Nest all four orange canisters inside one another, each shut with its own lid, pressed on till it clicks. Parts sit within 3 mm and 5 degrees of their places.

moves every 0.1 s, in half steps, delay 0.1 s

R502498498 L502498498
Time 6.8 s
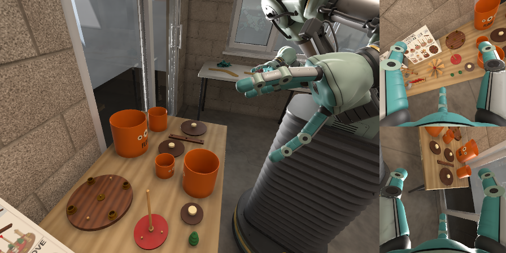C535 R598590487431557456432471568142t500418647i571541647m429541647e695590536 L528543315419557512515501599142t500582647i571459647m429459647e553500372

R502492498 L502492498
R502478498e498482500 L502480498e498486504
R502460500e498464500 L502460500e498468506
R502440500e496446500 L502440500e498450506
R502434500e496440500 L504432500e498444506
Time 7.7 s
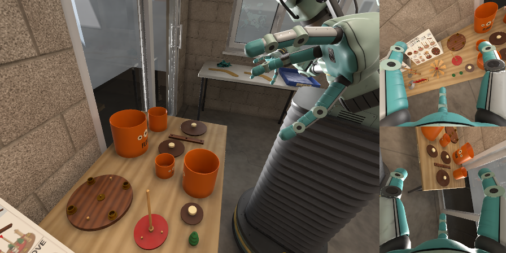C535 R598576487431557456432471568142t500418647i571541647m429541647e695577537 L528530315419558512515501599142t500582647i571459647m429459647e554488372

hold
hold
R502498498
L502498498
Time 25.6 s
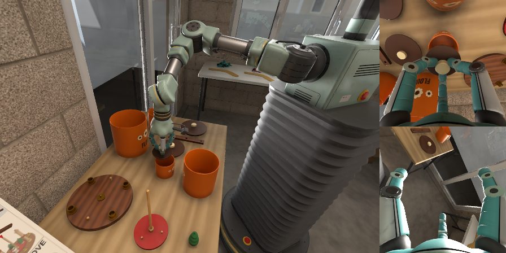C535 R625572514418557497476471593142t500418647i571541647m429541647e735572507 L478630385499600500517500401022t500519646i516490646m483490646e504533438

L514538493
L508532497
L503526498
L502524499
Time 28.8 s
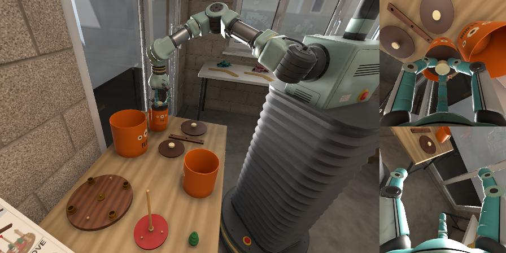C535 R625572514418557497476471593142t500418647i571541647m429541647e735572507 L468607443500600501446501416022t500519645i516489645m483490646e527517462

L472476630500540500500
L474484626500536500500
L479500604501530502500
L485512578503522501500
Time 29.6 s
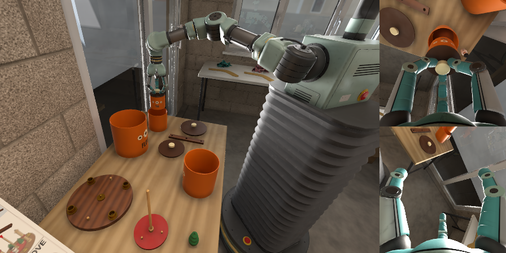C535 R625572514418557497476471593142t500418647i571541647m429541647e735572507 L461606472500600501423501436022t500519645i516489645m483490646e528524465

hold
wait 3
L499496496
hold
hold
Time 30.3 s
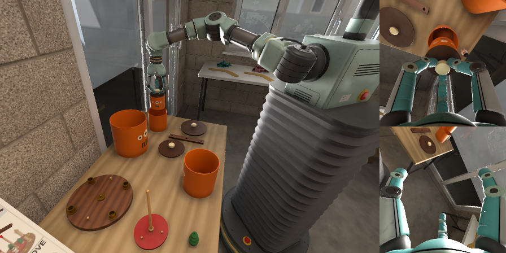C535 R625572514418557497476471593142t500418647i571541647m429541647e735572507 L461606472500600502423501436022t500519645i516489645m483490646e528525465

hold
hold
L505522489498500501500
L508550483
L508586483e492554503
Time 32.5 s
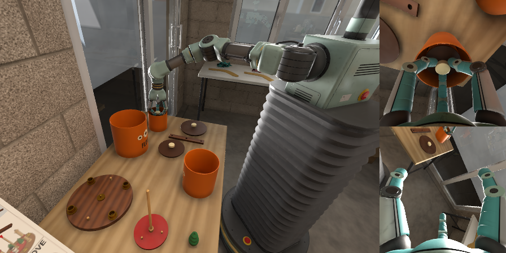C535 R626572514418557497476471593142t500418647i571541647m429541647e735572507 L462638470499600501423499436026t500521646i518489646m482489646e525546464

hold
hold
hold
L502496499i499500500
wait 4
L502496499
Li499501499
hold
hold
L502470499
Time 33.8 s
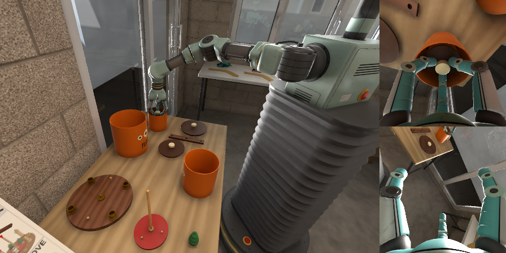C535 R625572514418557497476471593142t500418647i571541647m429541647e735572507 L461638470499600501423499436029t500522646i519488646m480488646e525546465

L505446497501498502500
L518424483506496508500
L535422466510492515500t500501500i502499500m498499500
L555438449516488523500t500506500i506497501m495497500e555392531
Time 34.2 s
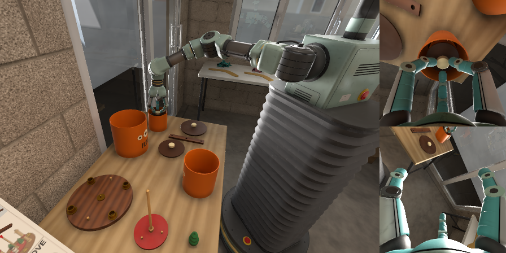C535 R625572514418557497476471593142t500418647i571541647m429541647e735572507 L462632470498600502423499436028t500522645i518488645m480488646e526541466

L568460437520484530500t500506500i507497501e555398523
L579484427522482533500t500505501m496498501e548422518
L582498421521482534500t500503501e556470530
L582506418521480534500e557518538
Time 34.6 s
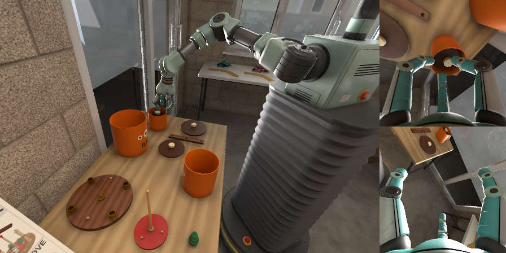C535 R626572514418557497476471593142t500418647i571541647m429541647e735572507 L471624462482598512429496430040t500528646i524486646m476486646e535524470

L581510416522480536500m499500500e555554542
L582514411520478533500e544572536
L588516405518476526500e526578524
L584518407508476509500e502554506
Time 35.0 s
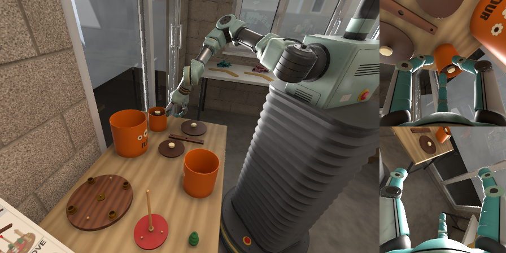C535 R626572514418557497476471593142t500418647i571541647m429541647e735572507 L484625449462590521439492421042t500529646i525485646m475485647e543528476

L576518417499478488500
L565518432491482470500
L558518439486484458500
L554520444484484455500e459464472
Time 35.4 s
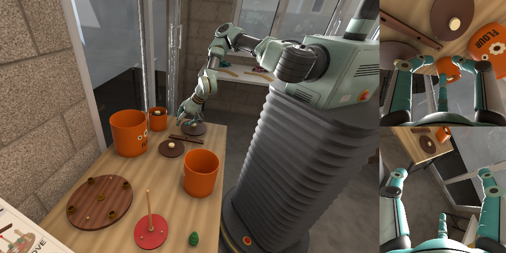C535 R626572514418557497476471593142t500418647i571541647m429541647e735572507 L497629435460590517449494414042t500529646i525485646m474485647e542534476

L553522442482484456500e457472469
L561528437484484458500e453488466
L569534427486482461500e449508467
L576546420489482466500
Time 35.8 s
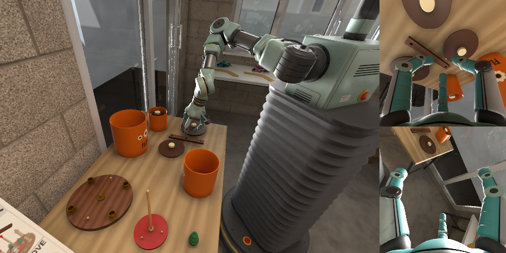C535 R626572514418557497476471593142t500418647i571541647m429541647e735572507 L507633426483598506456498410042t500529646i525485646m474485647e535530472

L578556418493484476500
L567562431496490483500
L548560450497494492500e499604498
L529544471e513580508
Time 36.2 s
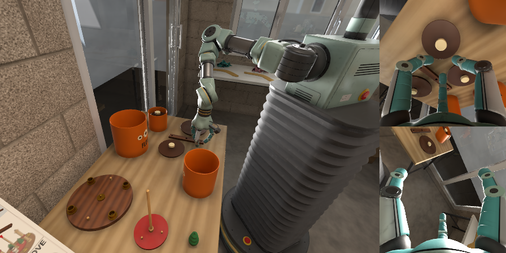C535 R626572514418557497476471593142t500418647i571541647m429541647e735572507 L519642413498600500464500407042t500529646i525485646m474485647e527539466

Le518554509
hold
hold
hold
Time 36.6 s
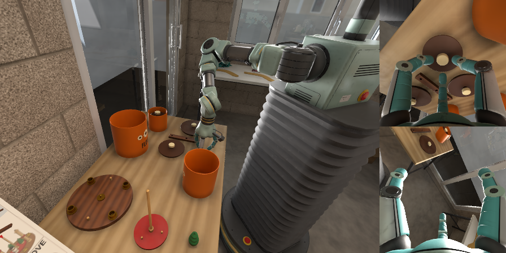C535 R626572514418557497476471593142t500418647i571541647m429541647e735572507 L523647410500600500465500406042t500529646i525485646m474485647e528550467

hold
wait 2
L500500500
hold
hold
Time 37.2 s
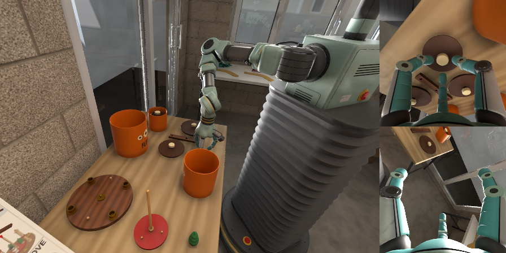C535 R626572514418557497476471593142t500418647i571541647m429541647e735572507 L523647410500600500465500406042t500529646i525485646m474485647e528550467

hold
L499518498e513528505
L499536498t500496500i497502500m504502500e526554509
L501544497502500499500t500495500e532568512
L501538497i497502500m505502500e533564509
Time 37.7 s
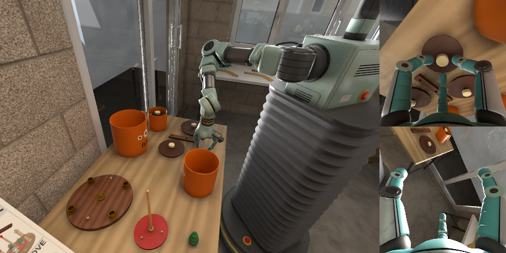C535 R626572514418557497476471593142t500418647i571541647m429541647e735572507 L523650410500600500465499406041t500529646i525486646m475486647e529553468

L501524497t500495500i497502500m505503500e528546510
L501512497t500495500i497502500m504503500e524534508
Lt500495500i497502500m504503500e517516508
Lt500495500i497502500m505503500
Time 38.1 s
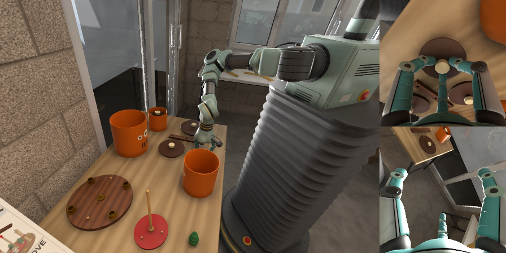C535 R626572514418557497476471593142t500418647i571541647m429541647e735572507 L523655410500600500465500406028t500521647i520488646m481489647e535563469

Lt500501500i496502501m501500500
Lt500494497i493504497m508505496
Lt500482491i479512488m522513486
Lt500473485i470517478m532519476
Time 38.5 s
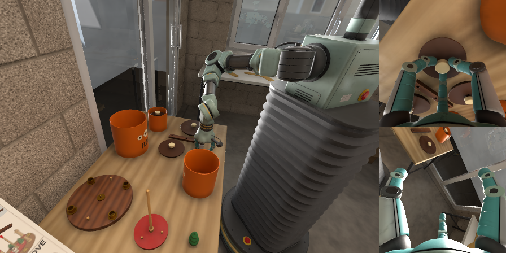C535 R626572514418557497476471593142t500418647i571541647m429541647e735572507 L523655410500600500465500406025t500520646i519489647m482490647e535563469

Lt500478489i475514484m526515483
Lt500480489m526515483
hold
hold
L496474501500504500500e516494513
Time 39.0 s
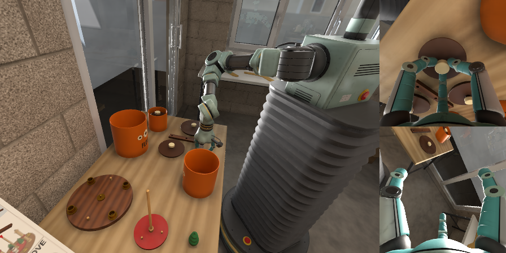C535 R626572514418557497476471593142t500418647i571541647m429541647e735572507 L523655410500600500465500406023t500519646i518489646m483490646e535563469

L490450510500510500500e522476521
L471426532500518500500e525442529
L452418554500528500500e521410531
L433418572500534500500t500479488i474516482m527516481
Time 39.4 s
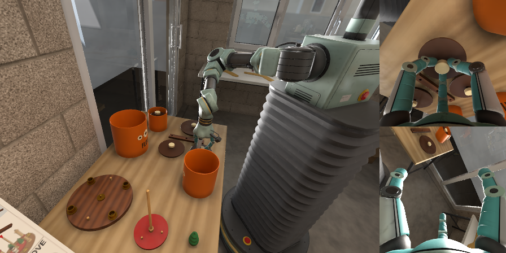C535 R626572514418557497476471593142t500418647i571541647m429541647e735572507 L520648412500600500460500408023t500519646i518489646m483490646e537560471

L422424582500540500500t500476487i471517479m530518478
L419432587500542500500t500473484i468519475m533519474
L416436590500544500500t500472483i467520473m534520472
L416442590500546500500
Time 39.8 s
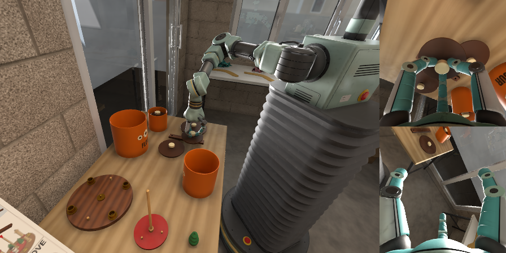C535 R626572514418557497476471593142t500418647i571541647m429541647e735572507 L508636426500600500441500420022t500518646i518490646m483490646e541544476

L415444592501546502500m534520473e508446502
L415448592501546502500
L413450593503546501500
L413452593501546502500
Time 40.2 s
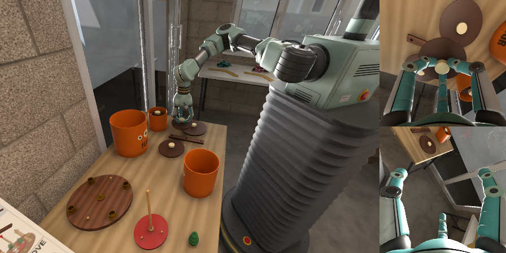C535 R626572514418557497476471593142t500418647i571541647m429541647e735572507 L494627441500600500422500438022t500518646i518490646m484491646e543535477

L411456594501546502500
L411460594500546500500
L410464595500544500500
L411470597502540499500
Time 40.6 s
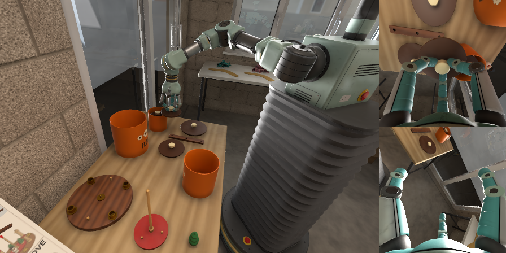C535 R626572514418557497476471593142t500418647i571541647m429541647e735572507 L477620459501600500407500463022t500518646i518490646m484491646e539532474

L415478592503536501500
L429496577503530501500
L449510556501522502500
L471512532
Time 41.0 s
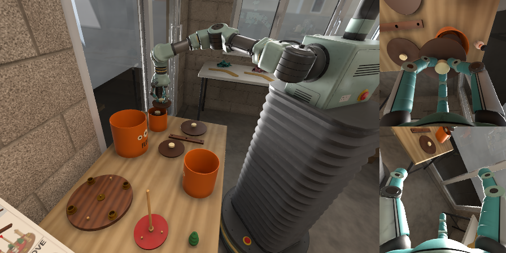C535 R626572514418557497476471593142t500418647i571541647m429541647e735572507 L466618472501600500402501479022t500518646i518490646m484491646e533535471

L487506513501506502500
Lt500477488i472517480m529517480
Lt500481490i476515484m525515484
hold
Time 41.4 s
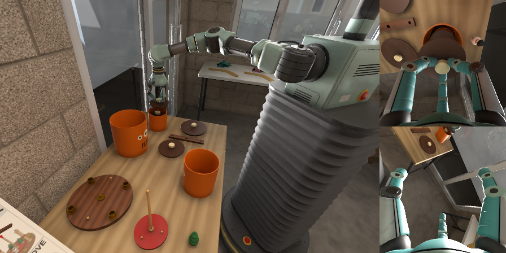C535 R625572514418557497476471593142t500418647i571541647m429541647e735572507 L463619475500600500401500483023t500519646i518490646m483491646e529538469

Lt500480490
L499506491
L493520476501500502500
L490536468
L493544471
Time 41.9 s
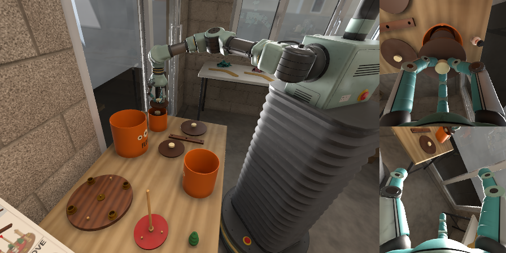C535 R626572514418557497476471593142t500418647i571541647m429541647e735572507 L463620474500600500401500483023t500519646i518490646m483491646e529539468

L496542483
L499534491
L501526494
L502522496
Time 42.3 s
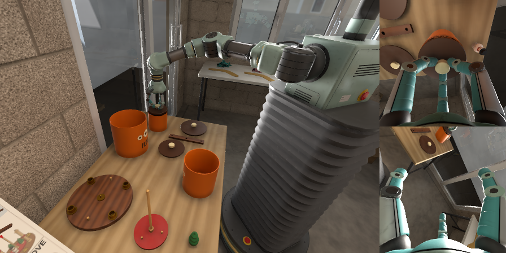C535 R625572514418557497476471593142t500418647i571541647m429541647e735572507 L461628471500600501401500483023t500519646i518490646m483491646e527544467

L503522498e491518494
L502522499
L502528499t500477487i472517480m528517480
L502536499t500474485i469518477m531518477
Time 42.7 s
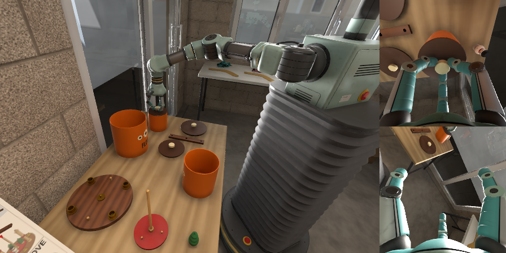C535 R626572514418557497476471593142t500418647i571541647m429541647e735572507 L461630470499600501401499483023t500519646i518490645m483491646e527545466

L502538499t500472483i467519475m534520473
hold
L502524499
L503506498
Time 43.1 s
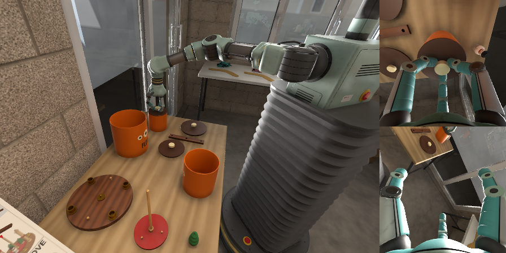C535 R626572514418557497476471593142t500418647i571541647m429541647e735572507 L461631470498600501401498483022t500518645i518490645m484491645e526547466

L503498498
L503498498
L503500498
hold
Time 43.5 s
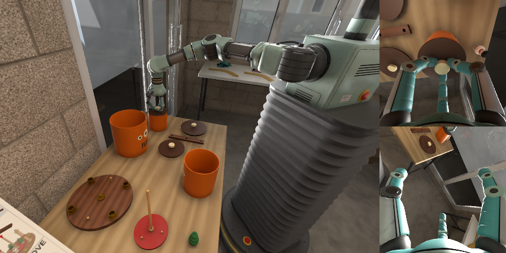C535 R625572515418557497476471593142t500418647i571541647m429541647e735572507 L461631470499600501401499483022t500518645i518490645m484491645e527545466

hold
hold
L503474498500498500500
L506448491500494500500
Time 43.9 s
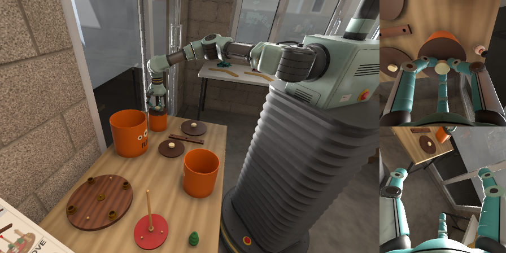C535 R626572514418557497476471593142t500418647i571541647m429541647e735572507 L461631470500600501401500483022t500518645i518490645m484491645e527545466

L518416469500486500500t500474485i469518478m532518476
L531398443500476500500i468518477m533519475
L547396415500468500500t500472484i467519475m534520473
L556404401500464500500
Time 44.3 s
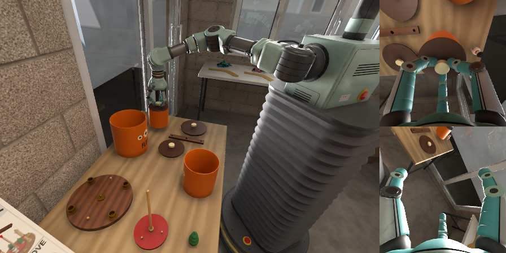C535 R625572514418557497476471593142t500418647i571541647m429541647e735572507 L464619465499600501403499475022t500518645i518490645m484490646e529537469

L561418391500462500500e527418504
L561428386499460498500e519426497
L563438382499458498500e513434491
L563442380499456498500e508442487
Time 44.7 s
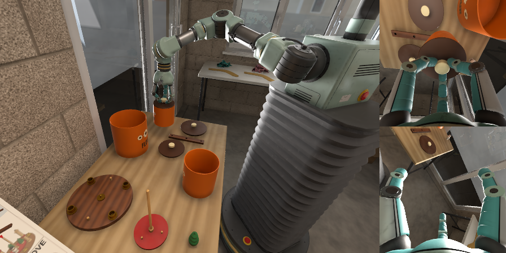C535 R626572514418557497476471593142t500418647i571541647m429541647e735572507 L473606448499600501411499454022t500518646i518490645m484491645e535522470

L565446379499456498500
L566450376499456498500
L567454375499456498500
L567456375500454500500
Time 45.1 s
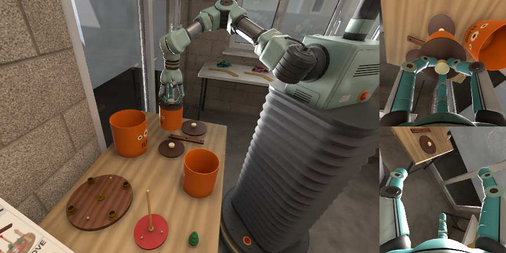C535 R626572514418557497476471593142t500418647i571541647m429541647e735572507 L484598428499600501425500434022t500518646i518490645m484491645e535512467

L567458375500454500500
L567462375500454500500e469460454
L567466375499456498500e461460446
L569468374499458498500
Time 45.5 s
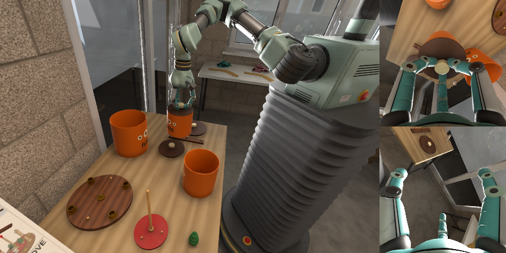C535 R625572514418557497476471593142t500418647i571541647m429541647e735572507 L495592408499600501445500417022t500518646i518490645m484491645e532505461

L569472374499460498500
L569476374499460498500
L569484374500462500500
L565490379500466500500
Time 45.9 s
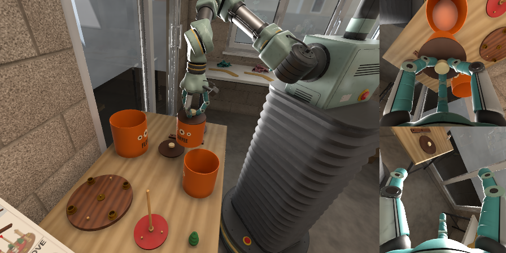C535 R625572514418557497476471593142t500418647i571541647m429541647e735572507 L505588387499600500466500406022t500518646i518490645m484491645e523499449

L556504397500472500500
L542514423499480498500
L526514456499488498500e475508459
L513506479e490504482
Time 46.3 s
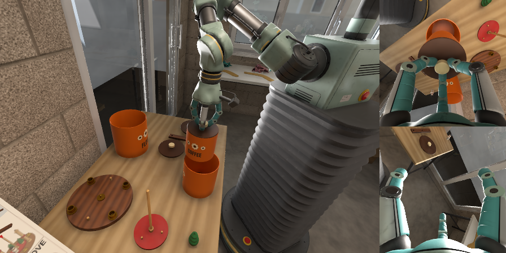C535 R625572514418557497476471593142t500418647i571541647m429541647e735572507 L514589371499600501481501402022t500518646i518490645m484491645e513497433

hold
L503496498
hold
hold
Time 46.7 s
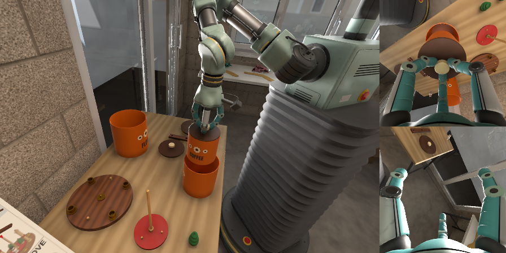C535 R625572514418557497476471593142t500418647i571541647m429541647e735572507 L515589370500600500482500402022t500518646i518490645m484491645e512498430

hold
hold
hold
L507518496498500501500
L512544492
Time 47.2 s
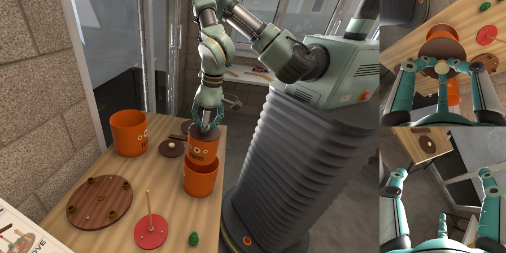C535 R625572514418557497476471593142t500418647i571541647m429541647e735572507 L515590370500600500482500402022t500518646i518490645m484491645e512498430

L512580489
L507602493
L504618495
L503620498
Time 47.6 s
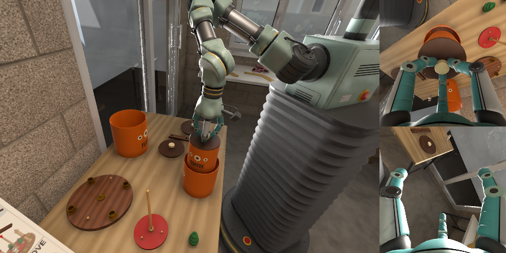C535 R626572514418557497476471593142t500418647i571541647m429541647e735572507 L516600369499600499482499402022t500518646i518490645m484491645e506505427

L503616498e462588473
L504604499e470580477
L503580501t500472483i466518474e480562482
L503556501e488544489
